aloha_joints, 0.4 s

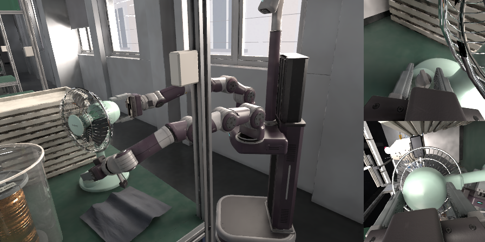R joints -41 57 13 32 141 16 -52, 635 353 270, 64 77 0, 0 0 -100, 85. L joints 40 82 -4 29 70 54 -93, 702 511 60, 86 -27 -44, -29 -96 0, 42. Torso joints 545. Camera 178 1263 563, 17 -92 -34, -98 -16 -6
[0.704, 1.440, -0.075, 0.509, 1.226, 0.938, -1.623, 0.45, -0.708, 1.003, 0.229, 0.550, 2.457, 0.278, -0.907, 0.90, 0.545]

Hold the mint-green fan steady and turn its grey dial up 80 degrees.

[0.658, 1.134, 0.167, 0.793, 1.499, 0.660, -1.857, 0.45, -0.711, 1.024, 0.207, 0.546, 2.439, 0.275, -0.893, 0.86, 0.544]
